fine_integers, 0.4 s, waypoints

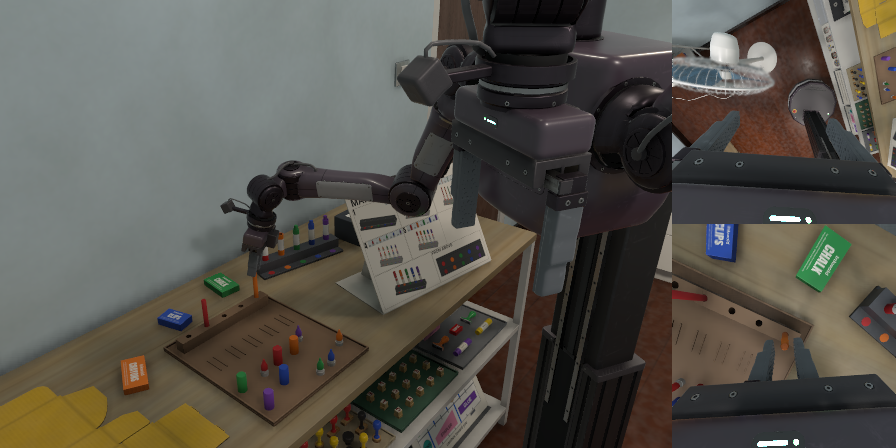R 446 -530 919, 17 -10 -98, -51 -86 0, 24. L 397 344 1416, 0 0 -100, 0 -100 0, 110. Base. Camera 670 701 1647, -30 -84 -44, -94 34 -1
44611,-53004,91901,29638,-8093,3026,2360,39667,34449,141610,31411,-2,-30,11000,0,0,0

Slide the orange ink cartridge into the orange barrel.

44649,-53021,91053,29636,-8112,3019,0,39660,34434,141612,31410,-1,-41,11000,4,-3,-3
